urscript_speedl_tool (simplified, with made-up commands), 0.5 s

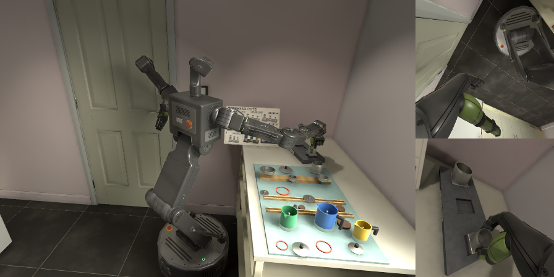R 687 704 1382, 0 100 1, 54 -1 84, 39, tips 15 20 124, 24 75 125, 6 74 125, -10 43 56, -22 42 51. L -327 623 1584, -36 30 -88, 3 -94 -33, 96, tips 15 12 123, 21 -106 124, 4 -106 125, -13 -107 122, -28 -104 102. Base. Camera 785, 1 42 91, 100 -2 0

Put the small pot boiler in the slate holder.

right: speedl(in_tool([-0.002, -0.002, 0.040, 0.01, 0.00, -0.01]), a=5)
right: rq_move(190)
right: set_thumb([0.000, 0.000, 0.000])
right: set_index([0.000, 0.000, 0.000])
right: set_middle([0.000, 0.000, 0.000])
right: set_ring([0.000, 0.000, 0.000])
right: set_little([0.000, 0.000, 0.000])
left: speedl(in_tool([0.000, 0.000, 0.000, 0.00, 0.00, 0.00]), a=5)
left: rq_move(0)
left: set_thumb([0.000, 0.000, 0.000])
left: set_index([0.000, 0.000, 0.000])
left: set_middle([0.000, 0.000, 0.000])
left: set_ring([0.000, 0.000, 0.000])
left: set_little([0.000, 0.000, 0.000])
set_base([0.000, 0.000, 0.000])
